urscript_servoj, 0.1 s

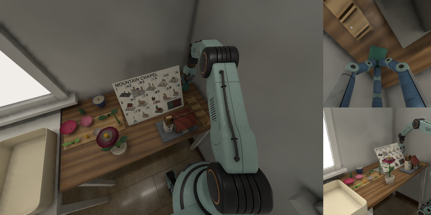R joints 17 58 57 3 58 -46, 614 -199 95, 0 1 -100, 89 46 0, 9, tips 0 -12 147, 12 6 146, -10 6 146. Torso joints 286. Base. Camera 38 189 763, 52 -17 -84, -31 -95 0
servoj([0.3054, 1.0101, 1.0005, 0.0494, 1.0154, -0.8068])
rq_move(239)
set_thumb([0.000, -0.012, 0.147])
set_index([0.012, 0.006, 0.146])
set_middle([-0.010, 0.006, 0.146])
set_torso([0.286])
set_base([0.000, 0.000, 0.0000])

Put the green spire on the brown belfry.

servoj([0.3062, 0.9881, 0.9998, 0.0485, 1.0398, -0.8060])
rq_move(255)
set_thumb([0.000, -0.004, 0.143])
set_index([0.003, 0.002, 0.141])
set_middle([-0.001, 0.000, 0.141])
